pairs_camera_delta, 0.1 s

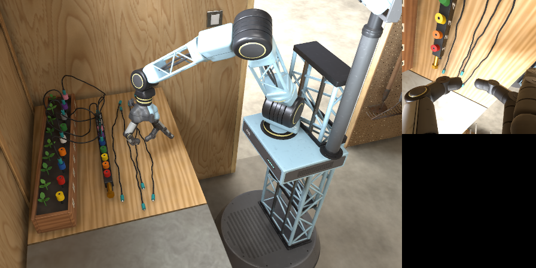R -238 31 1519, -12 86 50, 78 -24 58, 24, tips 0 -26 158, 30 122 160, 0 21 160, -30 121 161. Base. Camera 2073, 2 -75 -66

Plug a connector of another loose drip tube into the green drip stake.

position x=+12 y=+29 z=-27 rotation rx=-0.9 ry=+9.6 rz=+0.4 grip=-16 thumb thumb_x=+0 thumb_y=+7 thumb_z=-4 index index_x=+0 index_y=-1 index_z=+0 middle middle_x=+0 middle_y=-14 middle_z=-7 ring ring_x=+0 ring_y=+1 ring_z=-1 | base forward=+0 left=+0 turn_left=+0.0
